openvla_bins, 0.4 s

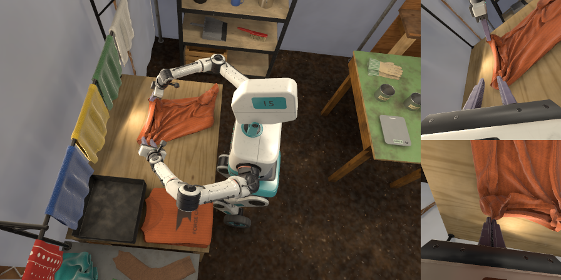R -351 -250 1694, -46 34 82, -7 91 -42, 3. L -339 3 1513, -36 -42 83, 83 26 49, 37. Base. Camera 2304, 6 -45 -89

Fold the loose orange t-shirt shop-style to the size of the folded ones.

128 128 128 128 128 128 5 126 121 135 105 91 136 74 128 128 128
